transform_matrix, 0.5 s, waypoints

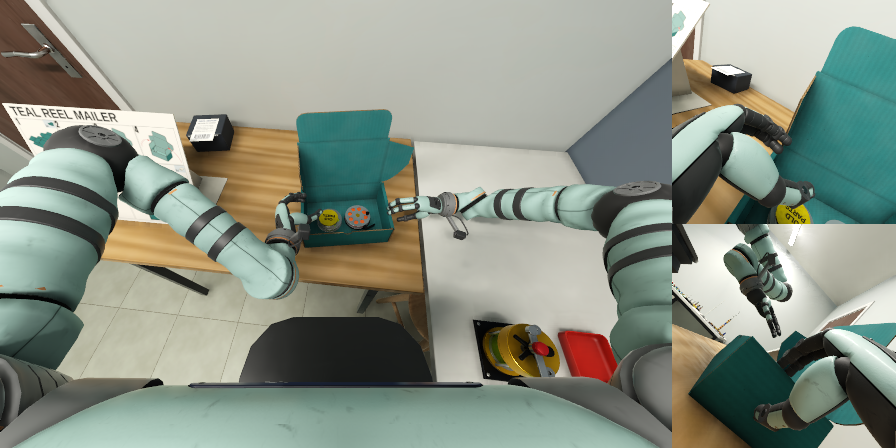R 448 -164 64, 1 79 -62, -4 62 79, 44, tips 13 11 104, 18 69 106, 4 68 106. L 420 60 154, 65 -64 -42, -70 -71 0, 44, tips 13 -10 104, 18 -67 106, 4 -67 105. Base. Head 0 53. Camera 121 1 581, 50 0 -87, 0 -100 0
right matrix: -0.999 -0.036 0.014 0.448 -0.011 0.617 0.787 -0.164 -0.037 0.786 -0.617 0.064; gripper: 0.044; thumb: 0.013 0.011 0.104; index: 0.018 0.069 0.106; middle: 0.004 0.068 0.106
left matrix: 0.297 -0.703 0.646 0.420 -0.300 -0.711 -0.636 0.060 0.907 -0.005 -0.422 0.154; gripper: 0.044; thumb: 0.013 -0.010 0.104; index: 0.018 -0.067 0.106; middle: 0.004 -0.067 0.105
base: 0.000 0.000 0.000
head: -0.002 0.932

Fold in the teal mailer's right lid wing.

right matrix: -0.999 -0.034 0.014 0.447 -0.011 0.638 0.770 -0.165 -0.035 0.769 -0.638 0.054; gripper: 0.029; index: 0.018 0.051 0.103; middle: 0.004 0.053 0.102
left matrix: 0.300 -0.701 0.647 0.420 -0.301 -0.713 -0.634 0.061 0.905 -0.005 -0.425 0.153; thumb: 0.013 -0.011 0.104; index: 0.017 -0.068 0.105; middle: 0.004 -0.068 0.104
